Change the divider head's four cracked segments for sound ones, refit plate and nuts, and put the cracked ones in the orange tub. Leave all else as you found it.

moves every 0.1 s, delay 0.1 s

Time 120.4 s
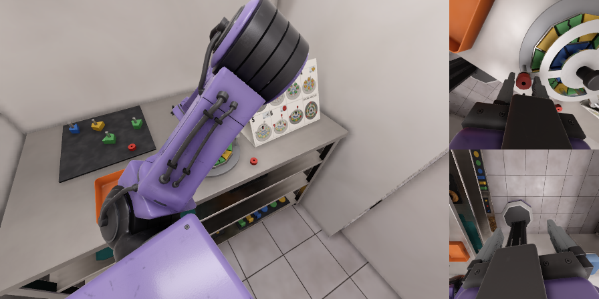C548 R591566253500600500561500421094e591530171 L474638362500600500572500570039e506524313 E552548

L500500500500574500500e482489503
L500500500500574500500
L500499500500574500500
L500500500500574500500e476488504
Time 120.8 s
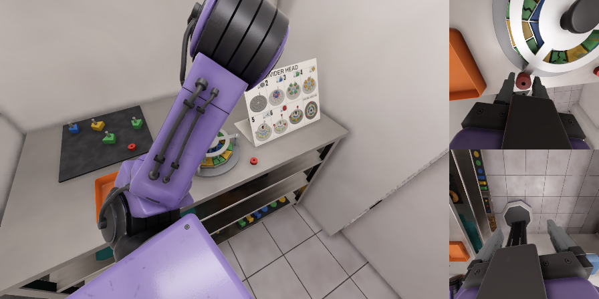C548 R591566253500600500561500421094e591530171 L473638362500600500600500491039e499519314 E552548

L500500500500574500500
L500500500500574501500
L500500500500574501500
L500500500500574500500e470490504
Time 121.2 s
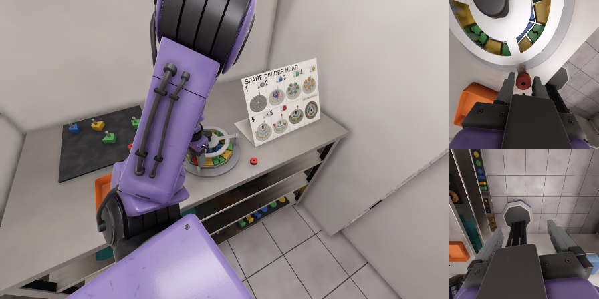C548 R591566253500600500561500421094e591530171 L474638362500600500558500418039e490515315 E552548

L500500500500574500500
L500499500500574500500
L500500500500574500500
L500500500500573500500
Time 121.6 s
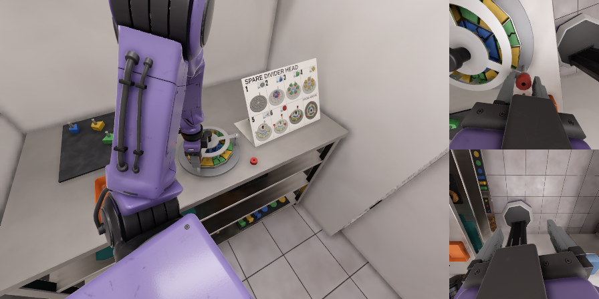C548 R591566253500600500561500421094e591530171 L474638362500600500475500403039e478513317 E552548

L500500500500573500500e468497504
L500500500501561500500
L500500500501538500500
L500500500500516500461
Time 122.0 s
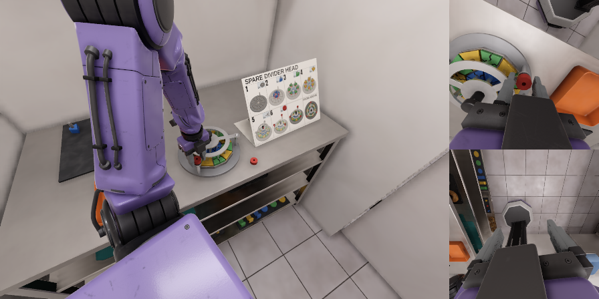C548 R591566253500600500561500421094e591530171 L474638362500600500414500449039e469512318 E552548

L500499500500504500500
hold
hold
L500499500500487500500
